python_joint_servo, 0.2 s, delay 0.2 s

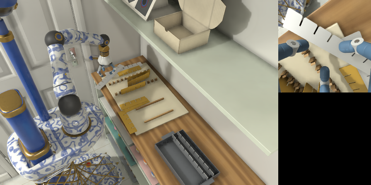R joints -78 48 -59 100 46 66 -17, 414 285 72, -9 -2 -100, 94 34 -9, 54, tips 0 -37 141, 30 17 138, -29 17 137. Torso joints 540. Base. Camera -113 -831 1126, 41 56 -72, 80 -60 -1
arm.servo_j([-1.362, 0.840, -1.021, 1.739, 0.798, 1.145, -0.289])
arm.gripper.move(0.054)
arm.move_thumb(0.000, -0.037, 0.141)
arm.move_index(0.030, 0.017, 0.138)
arm.move_middle(-0.029, 0.017, 0.137)
torso.move(0.540)
base.move(0.000, 0.000, 0.000)

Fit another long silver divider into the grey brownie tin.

arm.servo_j([-1.355, 0.848, -1.010, 1.744, 0.806, 1.130, -0.294])
arm.gripper.move(0.058)
arm.move_thumb(0.000, -0.037, 0.138)
arm.move_index(0.032, 0.019, 0.138)
arm.move_middle(-0.032, 0.018, 0.138)
